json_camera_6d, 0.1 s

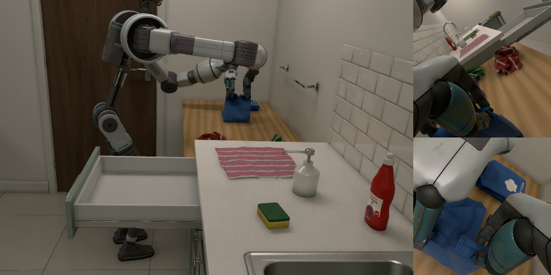R 249 -255 2379, -4 100 6, -4 -6 100, 4, tips 23 47 152, 30 71 154, 6 71 153. L 137 -260 2374, -3 100 3, -5 -3 100, 3, tips 22 -49 151, 30 -72 154, 6 -72 153. Base. Camera 1503, 5 -94 -33
{"right": {"position": [0.249, -0.255, 2.379], "rotation": [-0.999, -0.036, -0.040, -0.038, -0.061, 0.997], "gripper": 0.004, "thumb": [0.023, 0.047, 0.152], "index": [0.030, 0.071, 0.154], "middle": [0.006, 0.071, 0.153]}, "left": {"position": [0.137, -0.260, 2.374], "rotation": [-0.998, -0.023, -0.055, -0.054, -0.031, 0.998], "gripper": 0.003, "thumb": [0.022, -0.049, 0.151], "index": [0.030, -0.072, 0.154], "middle": [0.006, -0.072, 0.153]}, "base": [0.000, 0.000, 0.000]}

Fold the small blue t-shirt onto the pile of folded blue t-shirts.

{"right": {"position": [0.248, -0.260, 2.406], "rotation": [-0.999, -0.036, -0.040, -0.039, -0.033, 0.999], "gripper": 0.000, "thumb": [0.023, 0.055, 0.149], "index": [0.029, 0.065, 0.152], "middle": [0.006, 0.069, 0.153]}, "left": {"position": [0.136, -0.265, 2.400], "rotation": [-0.998, -0.022, -0.055, -0.055, 0.005, 0.998], "gripper": 0.000, "thumb": [0.023, -0.055, 0.149], "index": [0.030, -0.067, 0.152], "middle": [0.006, -0.071, 0.153]}, "base": [0.000, 0.000, 0.000]}
